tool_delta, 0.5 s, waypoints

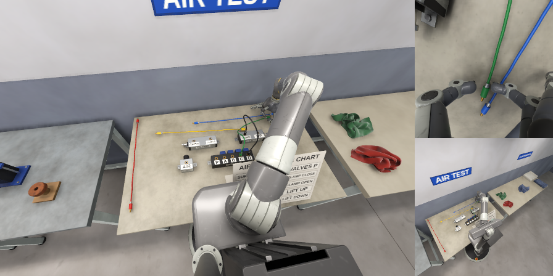R 424 830 708, 0 100 0, -52 0 86, 28, tips 0 -27 158, 30 124 157, 0 24 160, -30 125 157. Base. Camera 849, 0 84 54, 100 0 0

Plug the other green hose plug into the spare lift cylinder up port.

R496501514500500515499t500500501i500500500m500501501r500501500 B500500500
